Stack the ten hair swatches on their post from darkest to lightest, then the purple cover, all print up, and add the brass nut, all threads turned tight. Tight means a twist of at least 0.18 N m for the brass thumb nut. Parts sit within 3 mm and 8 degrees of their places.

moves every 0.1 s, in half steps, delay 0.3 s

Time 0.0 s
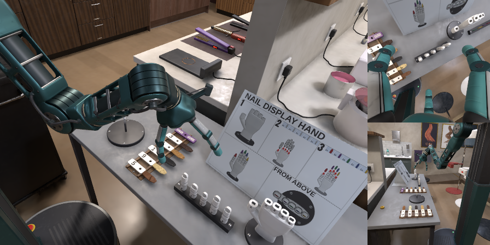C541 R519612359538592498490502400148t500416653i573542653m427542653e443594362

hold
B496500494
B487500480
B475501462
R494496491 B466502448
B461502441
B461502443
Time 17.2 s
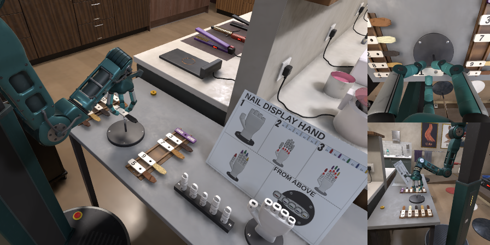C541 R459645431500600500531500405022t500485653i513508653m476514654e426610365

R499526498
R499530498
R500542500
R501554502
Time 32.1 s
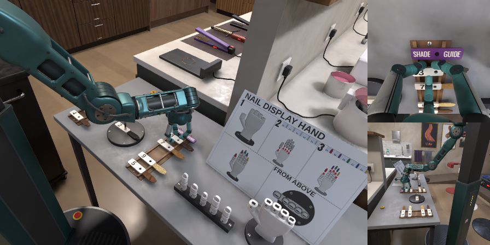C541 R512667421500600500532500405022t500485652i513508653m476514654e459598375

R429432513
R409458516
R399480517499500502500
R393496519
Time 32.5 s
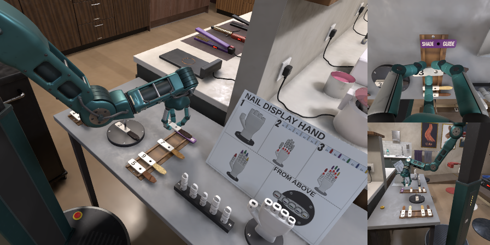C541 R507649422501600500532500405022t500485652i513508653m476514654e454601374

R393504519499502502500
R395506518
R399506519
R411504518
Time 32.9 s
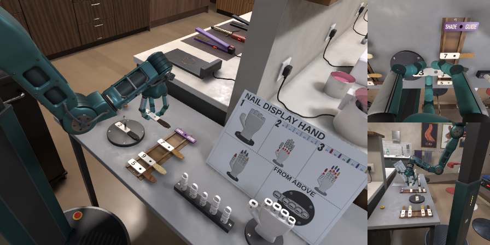C541 R485644426500600499532499405022t500485652i513508653m476514654e441606372

R433504511
R462502505
hold
R501500502501500502500
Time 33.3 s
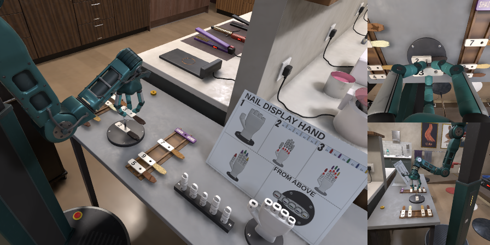C541 R463645430500600499532499405022t500485652i513508653m476514654e429609367

hold
R502502499
R500510500496500501500
R500518500494502502500
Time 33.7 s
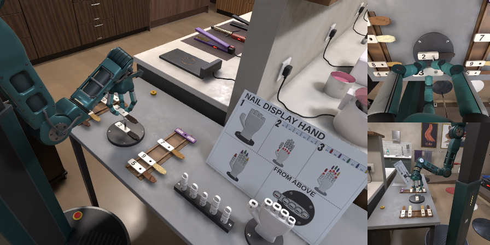C541 R459645431499600499532499405022t500485652i513508653m476514654e427610365

R500524500
R500528500
R500538500
R500550500
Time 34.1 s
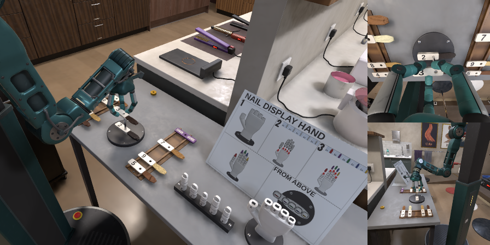C541 R459647431498600497531497405022t500485652i513508653m476514654e427609366

R499556498
R500554500
R502540501
R503524503
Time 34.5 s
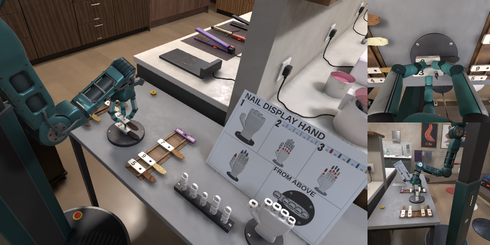C541 R459656431498600496531497405022t500485652i513508653m476514654e426610365

R503510503
hold
hold
Rt500502501m489506500
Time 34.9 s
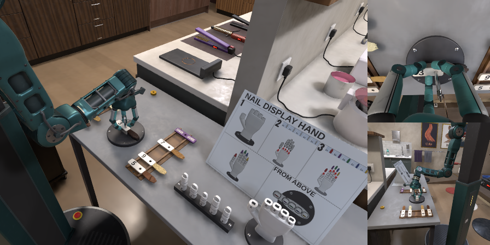C541 R459665431498600496531497405022t500485652i513508653m476514654e426610364

Rt500502502m488507500
Rt500503502i497498499m489507499
Rt500501501i499499500m492505499
Rt500500499i501500500m500500499
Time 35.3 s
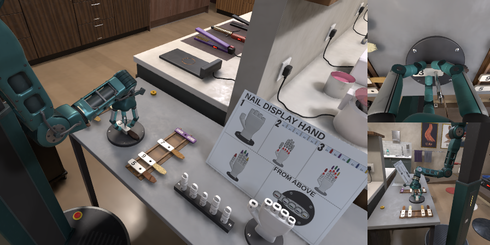C541 R459665431498600496531497405022t500485652i513507653m475515654e426610364

Rt500499499m503498500
hold
Rm503498500
Rt500499500
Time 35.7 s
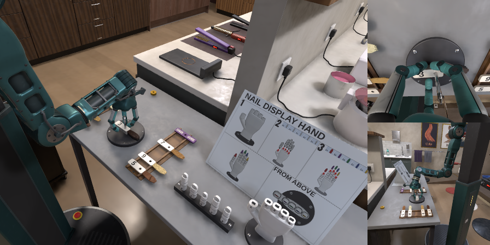C541 R459665431498600496531497405028t500488654i511506652m464521653e426610364

hold
hold
R500486500
R499468502
R487448514
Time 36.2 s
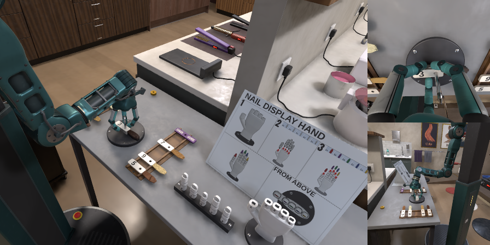C541 R459665431498600496531497405027t500486653i512507652m468519653e426610364

R471436527
R450446544
R433464555
R416478548500500500500
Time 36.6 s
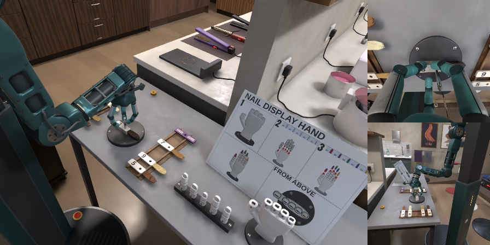C541 R458658432498600497531497405027t500486653i512507652m468519653e426610365

R408486533502498499500
R402494521504498499500
R400498513
R400500508502498501500
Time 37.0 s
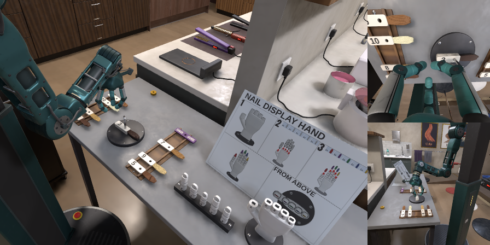C541 R444649442499600496531497405027t500486653i512507652m468519653e425609369

R405500509504498501500
R419500507
R437500506
R466500504502498499500
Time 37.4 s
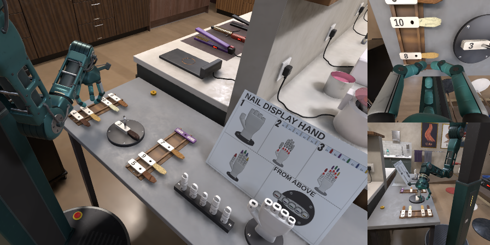C541 R422649446500600498532498405027t500486653i512507652m468519653e420610368

R490498501
R500498500501500502500
R502500499
hold
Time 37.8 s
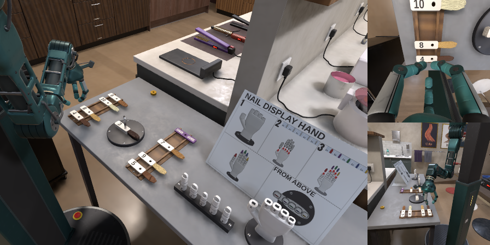C541 R408649447501600500533500406027t500486653i512507652m468519653e418610368

R500506500
R498534501
R497564503
R499576502
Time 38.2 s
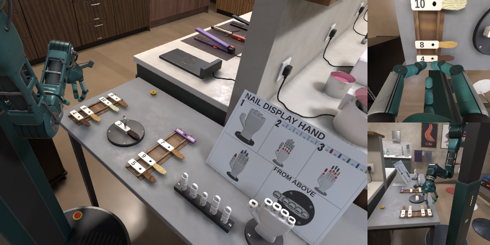C541 R408648447500600500533500406027t500486653i512507652m468519653e418610367

R498572501
R500554500
R500534500
R500516500
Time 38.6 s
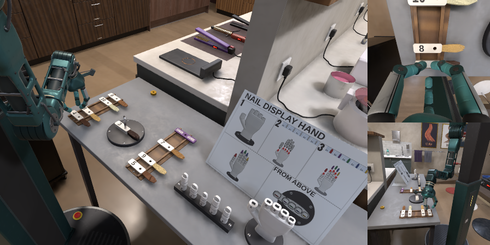C541 R408660448500600500533500406027t500486653i512507652m468519653e418610366

hold
hold
Rm509495499
Rm510494500
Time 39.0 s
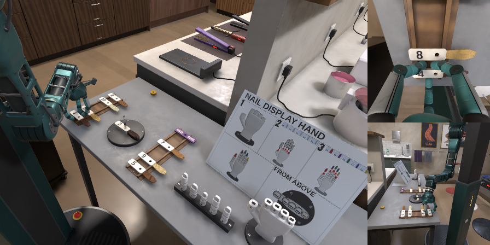C541 R408669448500600500533500406027t500486653i512507652m468519653e418610365

hold
Rt500500499m508495499
Rt500501499i500500501m511493498
Rt500502498m515492496
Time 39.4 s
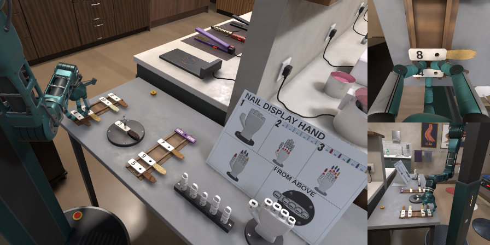C541 R408669448500600500533500406023t500486653i512507652m473515653e418610365

Rm517490494
Rt500503498i498499500m518489492
Rt500505499
hold
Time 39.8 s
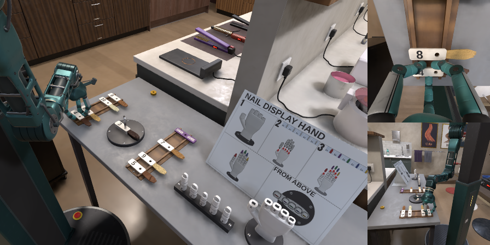C541 R408668448500600500533500406022t500485652i513507653m475514654e418610365

hold
hold
R500480500
R502456499
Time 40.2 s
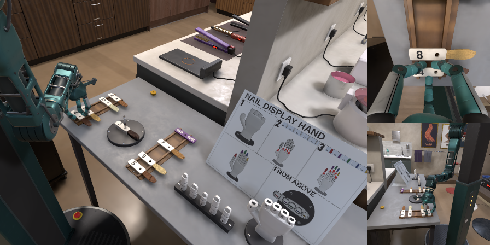C541 R408668448500600500533500406022t500485653i513507654m476514654e418610365

R510430497
R521412492
R544414485
R569432478
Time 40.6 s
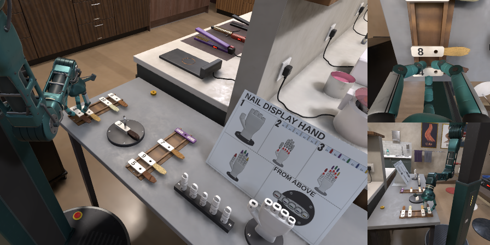C541 R408662448500600500533500406022t500485653i513508654m476514654e418610365

R585458471
R596480465498502499500
R600494464
R601502466
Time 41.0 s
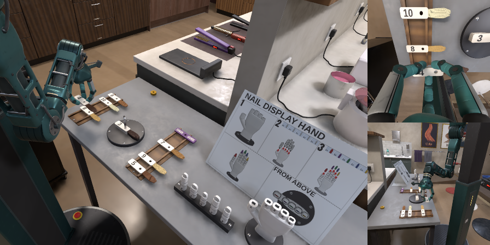C541 R420645444499600501533501406022t500485653i513508654m476514654e420610365

R601506466
R599506467
R585504471
R566504476
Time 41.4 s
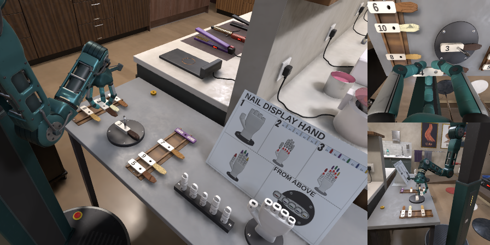C541 R442644436500600500532500405022t500485653i513508654m476514654e422610363

R536502487
hold
hold
hold
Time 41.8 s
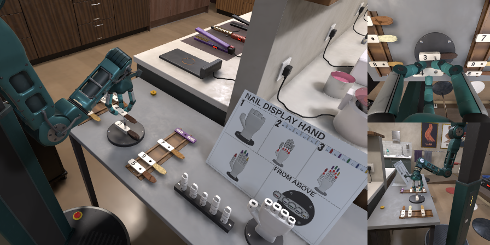C541 R458645431500600500532500405022t500485653i513508654m476514654e426610365

R500510500500502500500
R500520500498504501500
R499524498
R499524498500502500500
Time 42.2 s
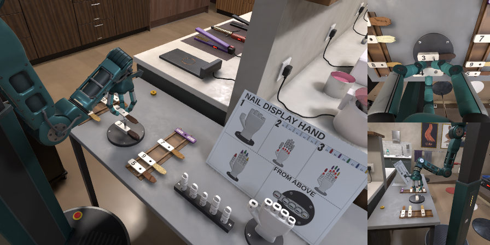C541 R459645431500600500532500405022t500485653i513508654m476514654e426610365

R500534500
R500546500
R500552500
R500550500
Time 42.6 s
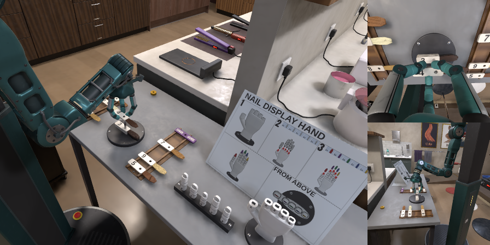C541 R459651430500600499530499405022t500485653i513508654m476514654e425610364

R501536502
R503522503
hold
hold
